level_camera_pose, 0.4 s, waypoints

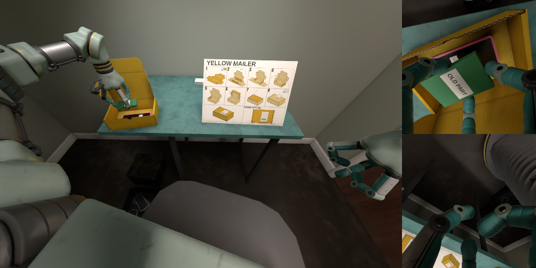R 363 329 151, -13 99 6, -97 -11 -23, 9, tips 0 0 147, 16 10 109, -16 10 108. L -367 379 522, 0 100 -1, -95 0 -31, 56, tips 0 31 146, 33 -20 146, -33 -19 146. Base. Head 17 49. Camera 504, 0 75 66, 100 0 0
R591582288487599506403489477009t500500500i500500500m500500500 L408595380500600499405500469056t500500500i500500500m500500500 B500500500 E500500

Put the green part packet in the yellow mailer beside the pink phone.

R591582288487599506403489477010t500499500i499500501 L409612386500600500401500484041t500498500i486502497m514502497
